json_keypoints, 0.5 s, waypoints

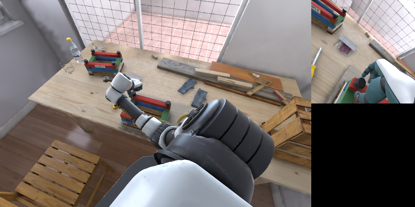R 483 -391 160, 0 0 -100, 38 -93 0, 26, tips 15 18 124, 15 75 125, 6 44 73, -10 40 64, -22 39 58. Base. Head -51 54. Camera 38 -60 793, 37 -45 -81, -77 -64 0
{"arm": {"points": [483.3, -391.4, 280.0, 474.5, -369.5, 160.1, 491.9, -412.4, 159.9], "thumb": [15.2, 18.2, 124.0], "index": [15.2, 75.4, 125.4], "middle": [6.3, 43.6, 73.0], "ring": [-10.2, 40.3, 64.4], "little": [-21.6, 39.1, 58.0]}, "base": [0.0, 0.0, 0.000], "head": [-0.882, 0.939]}

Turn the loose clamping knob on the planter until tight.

{"arm": {"points": [483.6, -391.5, 279.7, 461.0, -389.2, 159.6, 507.5, -393.1, 159.9], "thumb": [15.4, 17.4, 123.8], "index": [15.4, 75.0, 124.7], "middle": [6.3, 43.2, 74.2], "ring": [-10.2, 40.2, 65.9], "little": [-20.9, 39.1, 59.0]}, "base": [0.0, 0.1, 0.000]}
